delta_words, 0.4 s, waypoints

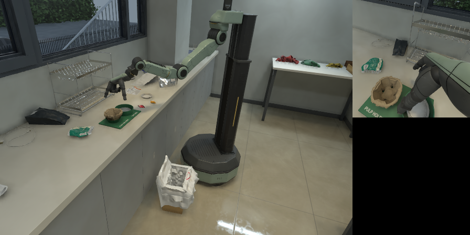R -371 583 1363, -10 90 -42, -97 1 26, 83, tips 19 -13 147, 19 125 148, 8 53 90, -14 49 79. Base. Camera 1534, 2 47 88, 100 -4 0

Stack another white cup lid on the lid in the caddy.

R left 1 up 11 away 148 cw 3 tipright 3 open 1t501499500i500501500m500500499r500500500 B500500500
